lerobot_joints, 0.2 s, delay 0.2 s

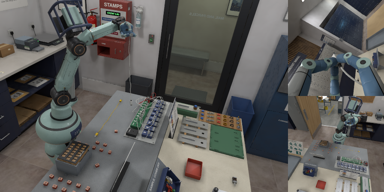R joints -52 13 58 -98 104 -106, 447 137 1642, 58 -82 0, 0 0 -100, 5, tips 0 -5 142, 12 3 144, -13 4 145. Torso joints 315. Base. Camera 882 -1101 2023, -21 82 -53, 95 29 8
{"j1.pos": -51.6, "j2.pos": 13.1, "j3.pos": 58.2, "j4.pos": -98.0, "j5.pos": 104.5, "j6.pos": -106.2, "grip.pos": 3, "thumb_x.pos": 0.0, "thumb_y.pos": -5.3, "thumb_z.pos": 141.8, "index_x.pos": 12.2, "index_y.pos": 2.9, "index_z.pos": 144.4, "middle_x.pos": -13.1, "middle_y.pos": 3.5, "middle_z.pos": 144.6, "t1.pos": 314.8, "forward.pos": 0.0, "left.pos": 0.0, "turn_left.pos": 0.0}

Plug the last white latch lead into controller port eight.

{"j1.pos": -54.4, "j2.pos": 17.4, "j3.pos": 52.2, "j4.pos": -99.7, "j5.pos": 106.9, "j6.pos": -108.4, "grip.pos": 8, "thumb_x.pos": 0.0, "thumb_y.pos": -2.0, "thumb_z.pos": 140.0, "index_x.pos": -19.8, "index_y.pos": -3.1, "index_z.pos": 121.5, "middle_x.pos": 18.9, "middle_y.pos": -3.5, "middle_z.pos": 121.6, "t1.pos": 314.8, "forward.pos": 0.0, "left.pos": 0.1, "turn_left.pos": 0.0}
